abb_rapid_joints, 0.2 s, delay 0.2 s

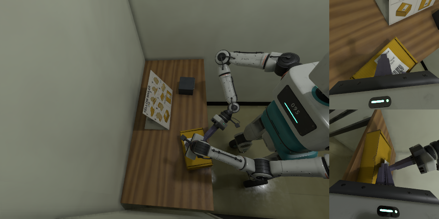R joints 72 43 -118 124 -22 -55 27, 481 -47 95, 78 47 -41, 47 -1 88, 0. L joints 46 -10 -20 67 26 -95 -4, 580 -39 87, 15 -39 -91, -57 -78 24, 0. Torso joints 393. Base. Camera 660 260 1061, 2 -51 -86, -98 15 -11
T_ROB_R: MoveAbsJ [72.0,42.9,-118.3,123.5,-22.3,-54.9,27.5], vmax, fine, tool0;
T_ROB_R: g_MoveTo 0.2;
T_ROB_L: MoveAbsJ [46.3,-10.4,-20.4,66.7,25.5,-94.5,-4.4], vmax, fine, tool0;
T_ROB_L: g_MoveTo 0.0;
Set_torso [392.6];
Set_base [0.0,0.0,0.0];

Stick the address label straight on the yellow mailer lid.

T_ROB_R: MoveAbsJ [72.1,42.9,-118.3,123.5,-22.3,-54.6,27.5], vmax, fine, tool0;
T_ROB_R: g_MoveTo 16.3;
T_ROB_L: MoveAbsJ [46.2,-10.4,-20.5,66.1,25.4,-94.0,-4.6], vmax, fine, tool0;
